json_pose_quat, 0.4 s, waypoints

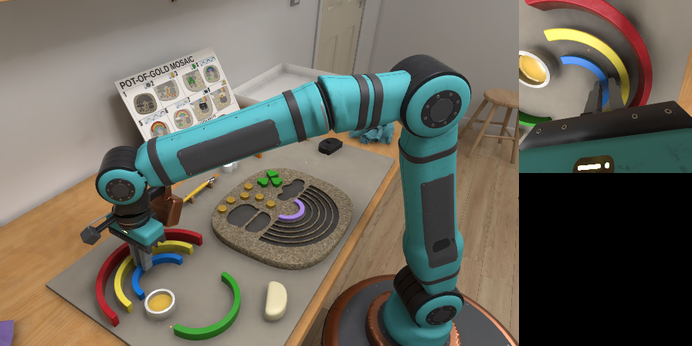R 443 599 35, 0 0 -100, 95 30 0, 13. Camera -124 783 645, 61 -55 -57, -65 -76 2
{"arm": {"position": [0.443, 0.599, 0.035], "rotation": [0.002, 0.592, 0.806, 0.001], "gripper": 0.013}}

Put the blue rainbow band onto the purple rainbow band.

{"arm": {"position": [0.435, 0.573, 0.078], "rotation": [0.003, 0.587, 0.810, 0.002], "gripper": 0.000}}
